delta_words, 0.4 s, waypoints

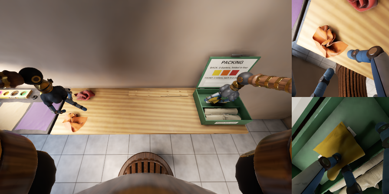R 618 797 504, 0 100 7, 0 7 -100, 0, tips 0 -10 183, 115 0 177, 0 9 183, -115 0 177. L -534 665 374, 1 100 0, 26 -1 97, 54, tips 0 36 179, 146 0 157, 0 -37 178, -146 0 158. Base. Head 0 56. Camera 871, 0 83 56, 100 0 0

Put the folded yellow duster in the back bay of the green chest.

R right 1 down 2 away 1 tipnear 1 open 1t500524486i500500500m500469481r500500500 L near 1 tipaway 0 close 1t500500500i499500501m500500500r500500500 B500500500
